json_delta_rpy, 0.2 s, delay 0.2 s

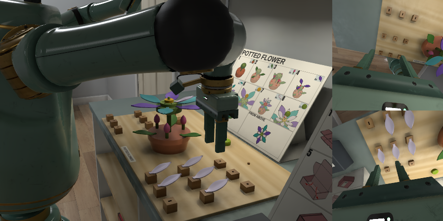R 432 -263 138, 2 0 -100, 6 100 0, 42. L 403 280 231, 1 1 -100, 1 -100 -1, 70. Base. Camera 97 -823 434, 34 88 -32, 93 -36 -1

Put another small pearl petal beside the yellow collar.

{"right": {"position": {"x": -0.6, "y": -2.0, "z": -15.0}, "rotation": {"roll": -0.2, "pitch": 0.1, "yaw": 0.2}}}
